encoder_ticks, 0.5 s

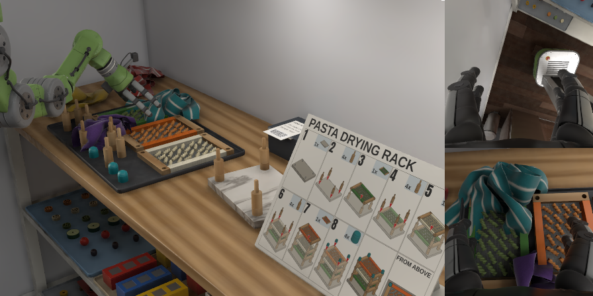R joints -23 27 36 41 125 95 -73, 721 -41 71, 53 -24 -81, -40 -92 1, 126, tips 18 -86 140, 18 85 140, -18 85 140, -18 -86 140. L joints 55 -50 88 80 105 164 140, 246 438 68, 0 0 -100, 0 -100 0, 126, tips 18 74 147, 18 -74 147, -18 -74 147, -18 74 147. Torso joints 699. Base. Camera -744 -1438 803, 73 55 -41, 58 -81 -5
1784,2360,2462,2512,3474,3131,1213,126,18,-86,140,18,85,140,-18,85,140,-18,-86,140,2679,1481,3054,2955,3246,3919,3638,126,18,74,147,18,-74,147,-18,-74,147,-18,74,147,699,0,0,2048

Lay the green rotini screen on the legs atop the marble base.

1752,2528,2321,2397,3502,3045,1307,126,18,-85,140,18,86,140,-18,85,140,-18,-85,140,2680,1478,3055,2955,3245,3920,3637,126,18,74,147,18,-74,147,-18,-74,147,-18,74,147,699,0,0,2048
